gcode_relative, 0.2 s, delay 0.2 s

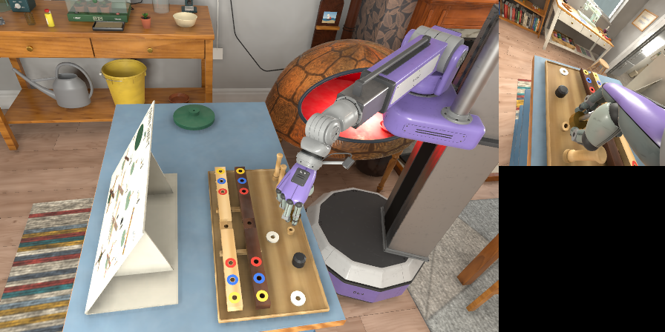R 394 602 77, 0 1 -100, 30 96 1, 25, tips 14 26 122, 24 65 123, 6 65 122, -8 28 67, -17 30 58. Camera 427 1177 730, 13 -73 -67, -97 -24 8

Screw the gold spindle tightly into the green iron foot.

G91 G1 X21.5 Y-21.1 Z23.0 A0.0 B0.0 C1.1 S9.5
M100 (ring) 0.1 -0.1 -1.3
